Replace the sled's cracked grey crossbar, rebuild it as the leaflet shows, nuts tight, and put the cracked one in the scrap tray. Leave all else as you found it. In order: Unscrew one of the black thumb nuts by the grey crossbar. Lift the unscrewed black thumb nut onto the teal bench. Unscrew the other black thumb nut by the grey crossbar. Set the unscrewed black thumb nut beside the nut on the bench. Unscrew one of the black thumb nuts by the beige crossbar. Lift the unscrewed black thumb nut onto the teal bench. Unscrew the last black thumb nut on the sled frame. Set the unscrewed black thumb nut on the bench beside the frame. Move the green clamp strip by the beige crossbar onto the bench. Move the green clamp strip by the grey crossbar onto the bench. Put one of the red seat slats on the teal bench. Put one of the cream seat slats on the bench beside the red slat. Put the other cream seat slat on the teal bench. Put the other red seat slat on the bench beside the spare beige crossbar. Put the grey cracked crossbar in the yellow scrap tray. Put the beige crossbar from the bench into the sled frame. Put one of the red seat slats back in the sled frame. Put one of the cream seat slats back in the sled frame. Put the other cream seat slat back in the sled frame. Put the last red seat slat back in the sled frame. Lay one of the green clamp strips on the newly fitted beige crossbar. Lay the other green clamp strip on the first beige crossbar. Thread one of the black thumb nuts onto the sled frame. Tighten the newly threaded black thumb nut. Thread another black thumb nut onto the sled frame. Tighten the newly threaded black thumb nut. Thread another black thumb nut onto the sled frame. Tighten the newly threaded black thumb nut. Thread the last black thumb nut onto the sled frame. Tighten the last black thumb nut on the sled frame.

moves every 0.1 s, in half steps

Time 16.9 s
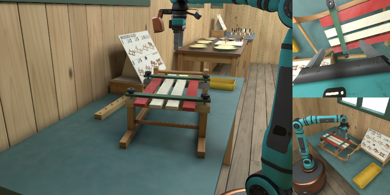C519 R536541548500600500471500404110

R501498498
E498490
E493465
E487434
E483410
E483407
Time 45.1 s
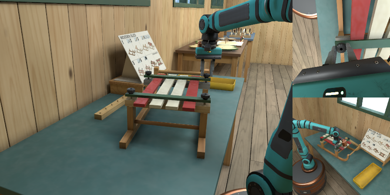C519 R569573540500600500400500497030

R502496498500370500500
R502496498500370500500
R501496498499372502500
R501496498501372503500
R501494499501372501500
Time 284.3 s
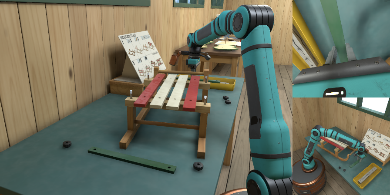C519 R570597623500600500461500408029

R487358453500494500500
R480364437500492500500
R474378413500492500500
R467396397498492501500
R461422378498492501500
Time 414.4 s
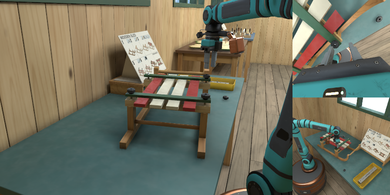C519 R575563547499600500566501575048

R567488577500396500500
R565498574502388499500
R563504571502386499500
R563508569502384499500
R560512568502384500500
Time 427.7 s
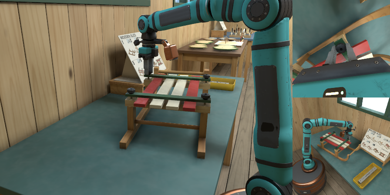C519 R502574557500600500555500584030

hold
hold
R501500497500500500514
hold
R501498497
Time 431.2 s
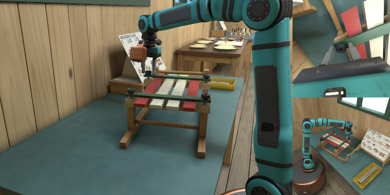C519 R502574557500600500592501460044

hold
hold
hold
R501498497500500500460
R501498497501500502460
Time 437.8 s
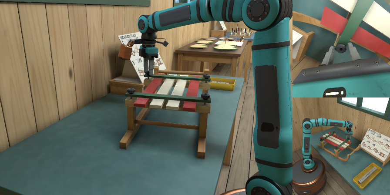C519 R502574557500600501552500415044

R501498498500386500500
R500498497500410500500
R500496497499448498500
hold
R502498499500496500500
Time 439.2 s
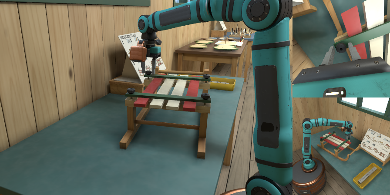C519 R502574557500600500592500460044

R501496497500500500460
R501496497500500500460
R501498497500500500490
R501498497500512500490
R501498497500542500490
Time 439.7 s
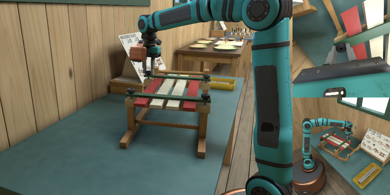C519 R502574557500600500591500458030

R501498497500578500500
R501498497500606500500
R502498499500620500500
R503498497500626500500
R502498497500628500500
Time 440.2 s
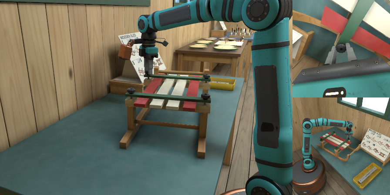C519 R502574557500600500535500406030

R501498496500628500500
R502498498500628500500
R502498498500628500500
R501498498500630500500
R501498497500630500500
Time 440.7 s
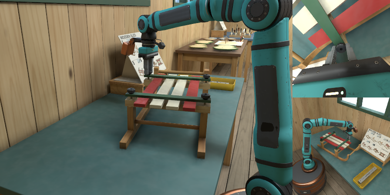C519 R502574557500600500438500421030

R502498496500630500500
R503498497500628500500
R502498496500628500500
R501498496500628500500
R502498498500628500500
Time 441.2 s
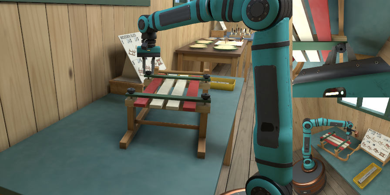C519 R502574557500600500401500512030

R502498498500628500500
R501498497500630500500
R501500497500630500500
R500500497500628500500
R502500497500628500500
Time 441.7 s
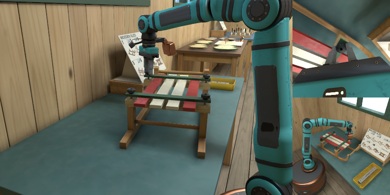C519 R502574557500600500458500591030

R502500496500628500500
R502500499500624500500
R502500498500614500500
R502500498498590500500
R501500497498554501500
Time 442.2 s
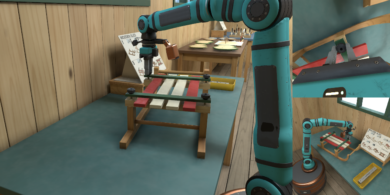C519 R502574557500600500547500588030

hold
hold
R501500497500500500500
hold
hold
R501500497500498500515
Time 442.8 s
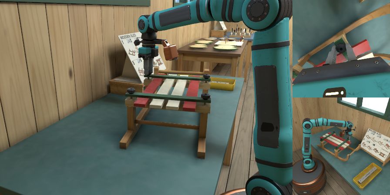C519 R502574557500600500555500583030

hold
hold
hold
R503496498500488500500
R502496499500458500500
R502496499500424500500
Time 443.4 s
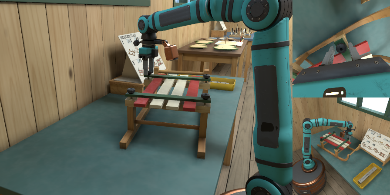C519 R502574557500600500547500588044

R501496497501396502500
R501496497501380502500
R502496498502374500500
R502498498502372500500
R501498496502372500500
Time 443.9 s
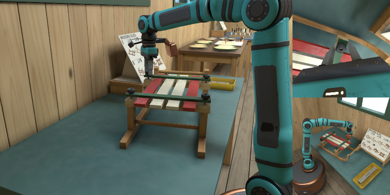C519 R502574557500600500459500591044

R502496496500374500500
R501496498500374500500
R501496499501374501500
R501498497501372502500
R501496497503372501500
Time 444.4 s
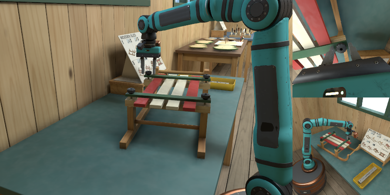C519 R502574557500600500401500515044

R502498498502372500500
R502496498500374500500
R503496497500374500500
R501496498499372502500
R501498498499372502500
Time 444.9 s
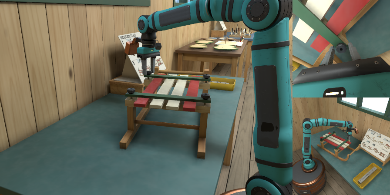C519 R502574557500600500435500424044

R502498499500372500500
R501498497500374500500
R501496497500374500500
R502496498500374500500
R502496498500372500500
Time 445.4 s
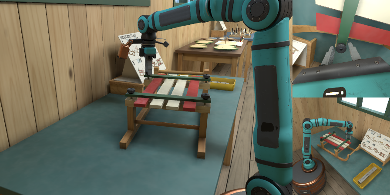C519 R502574557500600500530500405044

R501496498500372500500
R501498498500372500500
R501498498500372500500
R500498497499374498500
R501496497499376498500
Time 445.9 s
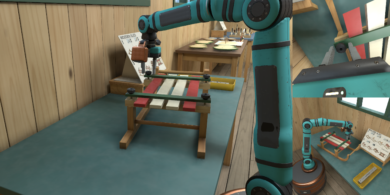C519 R502574557500600501597500475044

R501496498500386500500
R502496498500404500500
R502498498500440500500
R501498498
hold
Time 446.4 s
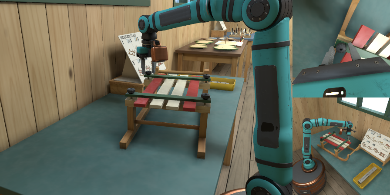C519 R502574557500600500593500538044

hold
R502496496500500500460
R501498498500500500460
R501498498500500500466
hold
hold
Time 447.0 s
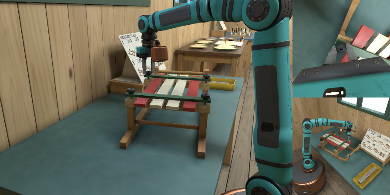C519 R502574557500600500592500538031

R501498498500522500500
R501498498500554500500
R501498498500588500500
R501498498500610500500
R502498498500622500500
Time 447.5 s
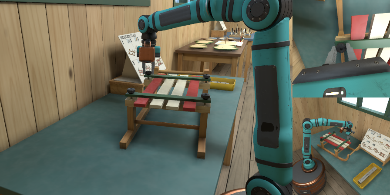C519 R502574557500600500598500483031

R502498498500628500500
R501498498500630500500
R501498497500630500500
R502498499500628500500
R503498497500628500500
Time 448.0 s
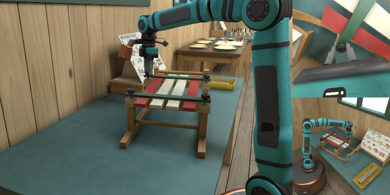C519 R502574557500600500537500407031

R502498496500628500500
R503498497500628500500
R502498498500628500500
R502498498500630500500
R501498497500630500500
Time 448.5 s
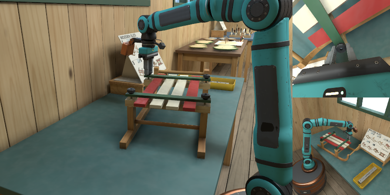C519 R502574557500600500440500420031

R502498496500630500500
R502498496500628500500
R502498497499628502500
R502498496499628502500
R501498496500630500500
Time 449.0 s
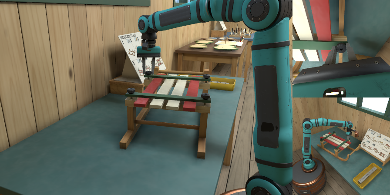C519 R502574557500600500400500508031

R502498498500630500500
R502498498500630500500
R501500497500630500500
R501498497499622498500
R503498497499610499500
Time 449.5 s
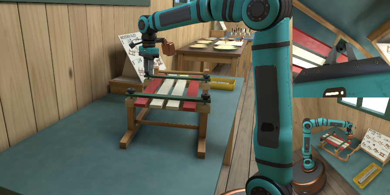C519 R502574557500600500453499588029

R502498497498580499500
R502498496498544499500
hold
hold
hold
R501498496500502500527
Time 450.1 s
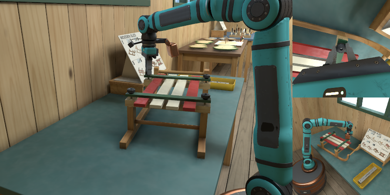C519 R502574557500600500477500597029

hold
hold
R502498498
R502494498
R502484498
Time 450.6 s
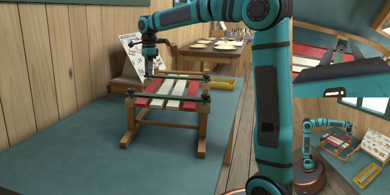C519 R502574557500600500478500598056

R500466498
R503442497500496500500
R503416495500484500500
R508388492500458500500
R514370485500430500500
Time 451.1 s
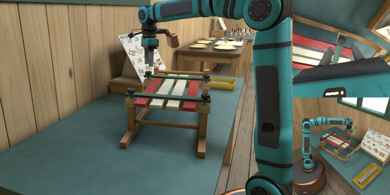C519 R502561557500600500468500595056

R523364474500410500500
R537368460500398500500
R554386442500396500500
R569410425500396500500
R583442408500396500500
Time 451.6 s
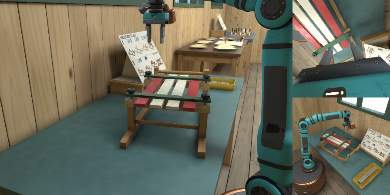C519 R509536549500600500415500553056

R591468401500398500500
R593488398500412500500
R587498404500432500500
R571508421500460500500
R553516443500482500500
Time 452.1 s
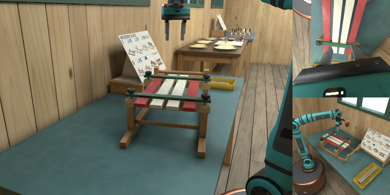C519 R530531526500600500401500485056

R531522466
R515522484
R505516495
hold
hold
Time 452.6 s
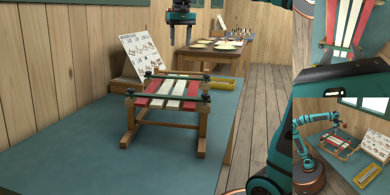C519 R534535522500600500401500483056

hold
hold
hold
hold
R502498498
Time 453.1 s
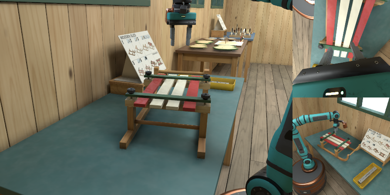C519 R534535522500600500401500483056

hold
hold
hold
hold
hold
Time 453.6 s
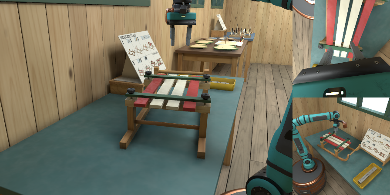C519 R534535522500600500401500483056

done
